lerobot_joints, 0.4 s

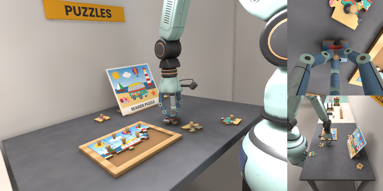R joints 20 23 129 7 22 -88, 331 -128 41, -1 0 -100, 46 89 0, 8, tips 0 -11 147, 12 7 147, -10 6 147. Torso joints 287. Base. Camera 52 515 292, 51 -83 -23, -86 -51 -8
{"j1.pos": 20.1, "j2.pos": 22.8, "j3.pos": 129.3, "j4.pos": 6.5, "j5.pos": 21.9, "j6.pos": -88.3, "grip.pos": 6, "thumb_x.pos": 0.0, "thumb_y.pos": -11.4, "thumb_z.pos": 146.8, "index_x.pos": 12.0, "index_y.pos": 6.8, "index_z.pos": 146.8, "middle_x.pos": -9.9, "middle_y.pos": 5.5, "middle_z.pos": 147.0, "t1.pos": 286.8, "forward.pos": 0.0, "left.pos": 0.0, "turn_left.pos": 0.0}

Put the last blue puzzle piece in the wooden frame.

{"j1.pos": 13.8, "j2.pos": 15.3, "j3.pos": 129.1, "j4.pos": 3.7, "j5.pos": 29.2, "j6.pos": -71.3, "grip.pos": 0, "thumb_x.pos": 0.0, "thumb_y.pos": -5.4, "thumb_z.pos": 143.7, "index_x.pos": 4.5, "index_y.pos": 2.8, "index_z.pos": 142.4, "middle_x.pos": -1.7, "middle_y.pos": 0.8, "middle_z.pos": 142.2, "t1.pos": 286.9, "forward.pos": -0.1, "left.pos": 0.0, "turn_left.pos": 0.0}
